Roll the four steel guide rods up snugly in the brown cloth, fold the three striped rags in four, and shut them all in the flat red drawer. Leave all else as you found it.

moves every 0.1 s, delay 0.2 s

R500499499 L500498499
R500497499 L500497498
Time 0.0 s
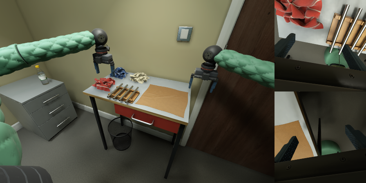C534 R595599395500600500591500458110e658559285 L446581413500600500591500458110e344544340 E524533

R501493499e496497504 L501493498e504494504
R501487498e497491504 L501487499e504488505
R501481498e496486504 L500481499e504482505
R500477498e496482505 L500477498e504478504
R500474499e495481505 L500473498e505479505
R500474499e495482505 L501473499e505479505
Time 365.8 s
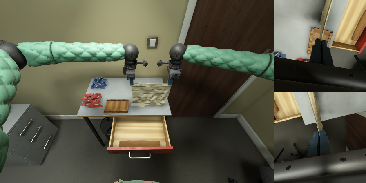C547 R550630383500600499500501600003e656564317 L488630383500600500500500400002e369559344 E500546

R499518522 L498518523
R499520524 L498520524e515512507
R500522525 L498522525e515510507
R500522526 L498522526e516513507
R500520524 L499520524
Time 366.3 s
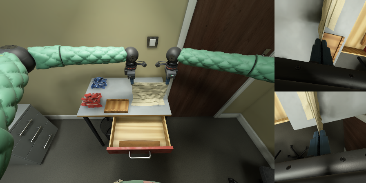C547 R550640396500600500500500600003e650568323 L488641396500600500500500400002e374564347 E500546

R499518523 L499518523
R500518521 L498518522
R499518521 L498518522
R499518523 L498519523
R500518522 L498519522
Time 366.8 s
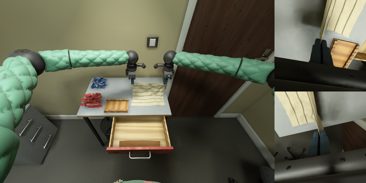C547 R550652409500600500500500600003e644574327 L488652409500600500500500400002e380570348 E500546

R500516512 L498517512e514511504
R500512499 L499512499
R500509489 L498508489
R500506484 L498506484
R499505483e499504500 L498505483
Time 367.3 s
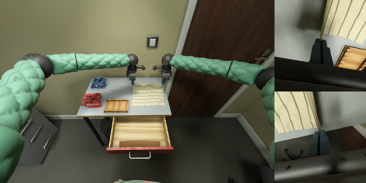C547 R550661415500600500500500600003e641578328 L488661415500600500500500400002e383574349 E500546

R500505483 L499506483
R500506482 L499507482
R500507480 L499508480
R500507479 L499507479
R500506478 L499506479e500505499
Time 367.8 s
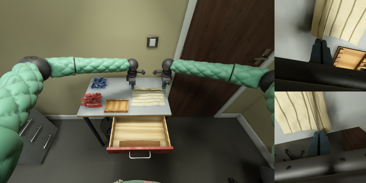C547 R550665407500600500500500600003e643579327 L488665408500600500500500400002e381576348 E500546

R500506480 L499506481
R499506483 L498506483
R499507484 L498507484
R500505485 L499506485
R500502491 L499503490
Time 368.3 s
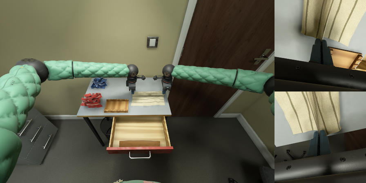C547 R550670397500600500500500600003e647582322 L488670397500600501500501400002e377579346 E500546

hold
hold
hold
hold
R498506491 L498506490
R496514484e496506502 L497513481500501500500
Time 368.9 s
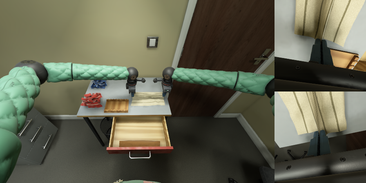C547 R550671394500600500500500600003e648582321 L488671394500600500500500400002e377579345 E500546

R497516484e496509501 L497516481
R498511489e496509501 L499512488
R499510493 L499510493
R500507497 L499507497
R500505499 L499504499
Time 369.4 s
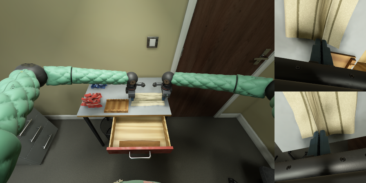C547 R549678388500600500500500600003e649585320 L488678388500600500499500400002e375583344 E500546

hold
hold
hold
hold
hold
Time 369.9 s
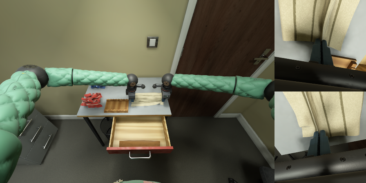C547 R549680388500600500500500600003e649585320 L487680387500600500499500400002e375584344 E500546

L499499499
R499500499
R499500499499500500510 L499499499500500500510
R500499497499500500507 L499499497500500500508
R500498495500500500511 L499499495500500500515
R499498494 L499499494
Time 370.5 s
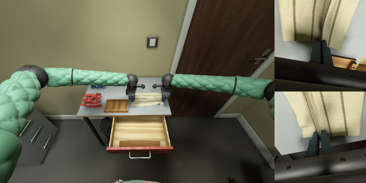C547 R549680388500600499500501600013e649586320 L487680387500600500499500400010e375584344 E500546

R499498494500500500516 L499498494500500500515
R499498495 L500498494
R499499495500500500507 L500499495500500500507
R499499495 L499499495
R499499495500500499508 L499499495500500500508
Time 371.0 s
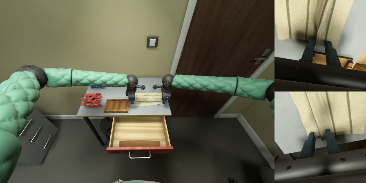C547 R549680385500600499500501600032e650586319 L487680385500600500499500400032e375584343 E500546

R499499494 L499500495
R499500494 L499500495
L499499496
hold
L500500499
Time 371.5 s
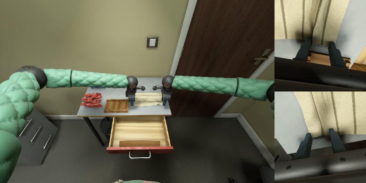C547 R549680383500600500500500600040e650586319 L487680383500600500499500400040e374585343 E500546

R499500499
L499499499
hold
R499498499 L499498499
R499493500 L499492500
R499486500500500501500 L499486500
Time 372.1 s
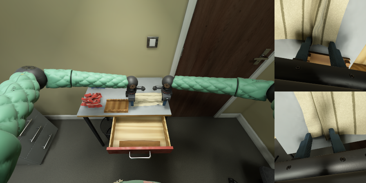C547 R549680383500600500500500600040e650586319 L487681383500600500499500400040e374585343 E500546

R499482500 L499482500
R500482500 L499483500
R500488501 L499489501500499500500
L499496500
hold
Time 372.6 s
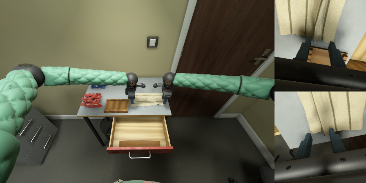C547 R549674384499600500500500600040e651584318 L487674383500600500499500400040e373582343 E500546

R499499499
hold
hold
R498503502501500499486 L501503505501500500486
R497508504 L502508511
R498508503 L502509509500501499500
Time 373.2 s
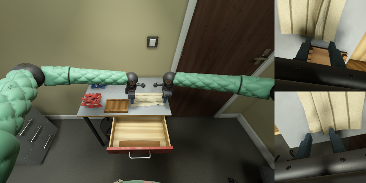C547 R549674384500600500500500600040e651584318 L487674384500600500500500400040e374582343 E500546

R499506501 L501506504
R499505499 L500504500
R499503498 L499503499
R499501498
hold
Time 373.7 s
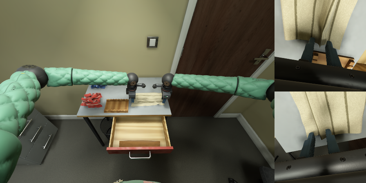C547 R549678385500600500500500600026e650586319 L488678387501600500499500400026e375585343 E500546

R499499499500500500491 L499499499500500500491
hold
hold
hold
R499498499501500500492 L499499499500500500492
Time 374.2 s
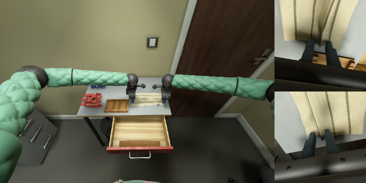C547 R548679385500600500500500600017e650586319 L488679387501600500499500400017e375585344 E500546

hold
hold
R500499499500500500495 L500498499501500500495
hold
L499499499500500500500
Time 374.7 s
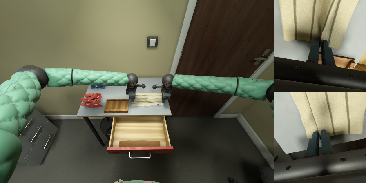C547 R548679386500600501500499600002e650586319 L488679387500600500499500400003e375585344 E500546

L499499499
hold
L499498499500500500490
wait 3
R499495499497500500500 L499494498497500500500e505498503
R499490499494500500500 L499490496494499500500
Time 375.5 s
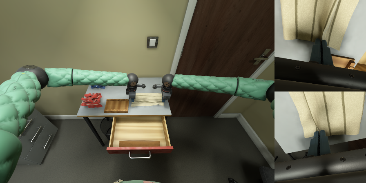C547 R549679386500600501500499600002e650586319 L488679387500600500499500400002e375585344 E500546

R499486499493500499500 L499487496493499500500
R499486498492500499500e490495511 L498488496492500500500
R499489495490500500500 L498489493490500500500
R499492493487500500500 L499492488487500500500
R499494491486500500500 L499494485486500500500
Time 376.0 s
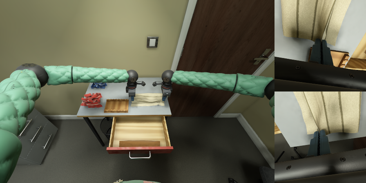C547 R548674385500599487500513599002e648583322 L488674385500599487500487401002e376583344 E500546

R499494491486500500500 L499495486486500500500
R500498491488500500500 L499498488488500500500
R499502492489500500500 L499502490489500500500
R499503492490500500500 L499503491490500500500e511509503
R499502493492499500500 L499503492491500500500
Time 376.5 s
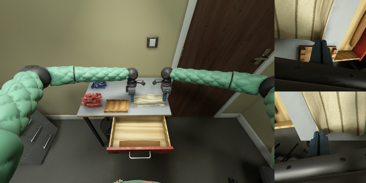C547 R549673381500593464500536593002e644585324 L488673379500593464500464407002e378586345 E500546

R499500495495500500500 L499501494
R499499498498500499500
hold
hold
hold
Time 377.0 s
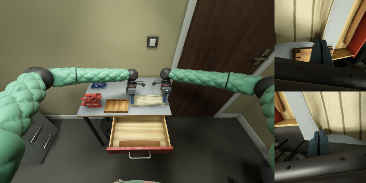C547 R548674379500590457500543590002e642586326 L488674377500590457500457410002e379587345 E500546

hold
R500499500 L499499500
L499500500
R499499499
hold
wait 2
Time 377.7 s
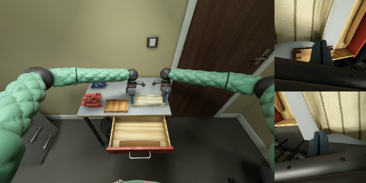C547 R549674379500590457500543590002e642586326 L488674377500590457500457410002e380587345 E500546

R500501499 L499502499499500500500
R500504500e493503505 L499505499
R499505500e493502505 L499506499
R499504500500501500500 L499506499501501499500
R499503501505501500500 L499504501505501499500
R499503503509500500500 L499503504509500500500
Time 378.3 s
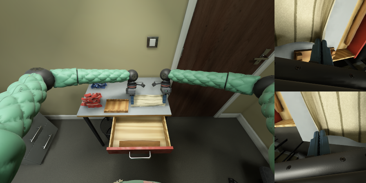C547 R549676379500590456501544590002e641587326 L488677377500590456499456410002e380589345 E500546

R499502504512500500500 L499502505511499500500
R499502504512500500500 L500502505512500500500
R499502504512500500500 L500501506512500500500
R499502505513500500500 L499500507513500500500e500496501
R499501504513500500500 L499500506513500500500e499495501
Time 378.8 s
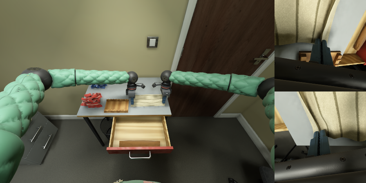C547 R549678382500597475501525597002e645586323 L488679380500597474500474403002e378587344 E500546

R499501504513500500500 L499500506513500500500e499498500
R500502504513500500500 L499501506513500500500e499499500
R500502504512500500500 L499500506512500499500
R500502502508500500500
L500499500503500500500
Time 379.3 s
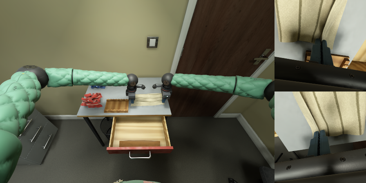C547 R549679385500600498501502600002e649585320 L488680384500600497500497400002e375584344 E500546

hold
R499502499
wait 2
R499501499 L499499500
R499500499
L499500499
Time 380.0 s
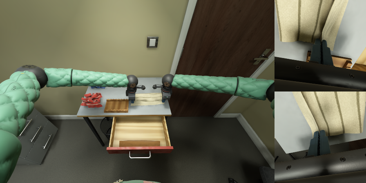C547 R549679385500600500501500600002e650585319 L488680385500600500499500400002e375584344 E500546

R500500498
L499500499
R499500498500500500510 L499500498500500500510
R499499498500500500506 L499499497500500500507
R499499498500500500508 L499499497500500500513
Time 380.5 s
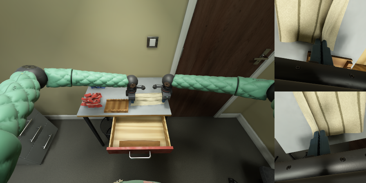C547 R549679385500600501501499600002e650585319 L488680385500600500500500400002e375584344 E500546

L499499497
R499500499500500500508 L499499497500500500514
L499499496
R499500498500500500504 L499499496500500500507
hold
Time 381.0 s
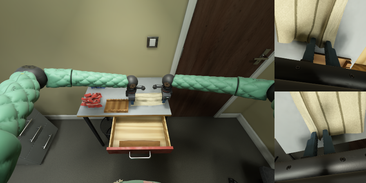C547 R549679385499600500501500600014e650586319 L487680384500600500500500400023e374585343 E500546

R499500499500500499504 L500499497500500500507
L500500496
R499499499
R500499499 L499499498
R500500499
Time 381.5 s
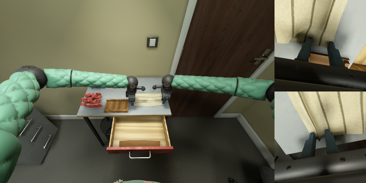C547 R549680385500600500501500600022e650586319 L488681382500600500500500400036e374585343 E500546

hold
hold
hold
R499490499500500500507 L499490499
R499481499500500500514 L499481499
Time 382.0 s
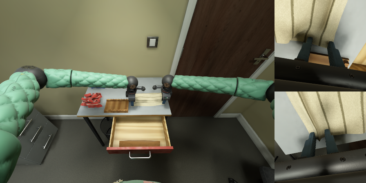C547 R549680385500600500501500600022e650586319 L488680382500600500500500400036e374585343 E500546

R499476499 L499476499
R499479498499500500500 L499479498
R499486499 L499487499
hold
hold
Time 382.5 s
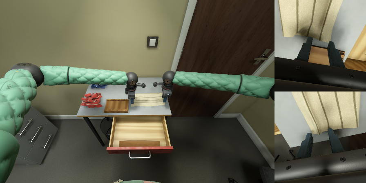C547 R549671385500600500501500600036e651582319 L488671382500600500500500400036e372581343 E500546

hold
R495496500501507500503 L486489497501500500497
R491494500501514500504 L473480496501500500494e480487491
R488493500500517500500 L467477497
R488493501500517500500 L467479496500500500494
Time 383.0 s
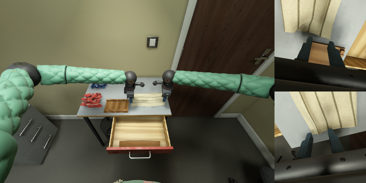C547 R547670385500600500511500599040e650583319 L482668381500600500500500400033e367578340 E500546

R487496503500518500500e487505511 L462486496
R485498503500518500504e484506513 L458492496500500500497
R484499503500518500500e485506512 L456495495
R485499503500518500500 L456495495500500500497
R485498503501518500500 L456495495
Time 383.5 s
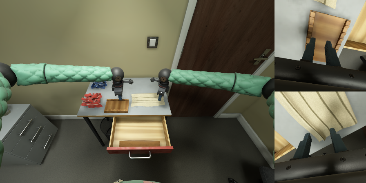C547 R540669387500600500543500590044e646585323 L462662380500600501500501400024e350572330 E500546

R485499502500518500504 L455496495e474495476
R485499502500518500500 L456496495e475493476
R485499503500518500500 L456495495500500501494e477494476
R485500503500518500500 L456495495e478496475
R485500502500518500500 L457495495500500500495e480497475
